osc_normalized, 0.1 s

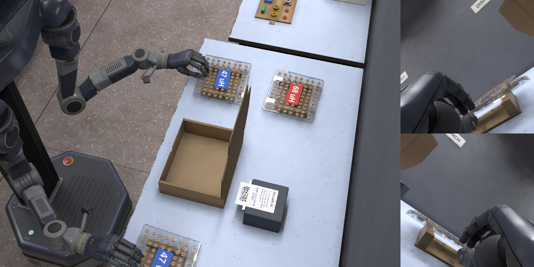R 522 -366 39, 84 -4 -54, 54 -1 84, 7, tips 15 37 123, 21 59 125, 4 60 125, -13 57 122, -28 57 109. L 520 349 41, 84 4 -54, -54 -1 -84, 7, tips 16 -36 123, 20 -58 125, 4 -59 125, -13 -56 122, -28 -55 109. Base. Camera 842 -820 1335, -16 57 -81, 96 27 -1

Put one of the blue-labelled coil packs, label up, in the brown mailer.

[0.018, -0.003, 0.100, -0.033, -0.061, 0.015, 1.00, 0.000, 0.000, 0.000, 0.000, 0.000, 0.000, 0.000, 0.000, 0.000, 0.000, 0.000, 0.000, 0.000, 0.000, 0.000, 0.021, -0.002, 0.113, 0.034, -0.067, -0.009, 1.00, 0.000, 0.000, 0.000, 0.003, 0.015, -0.005, -0.001, 0.009, -0.001, 0.000, 0.000, 0.000, 0.000, 0.000, 0.000, 0.000, 0.000, 0.000]
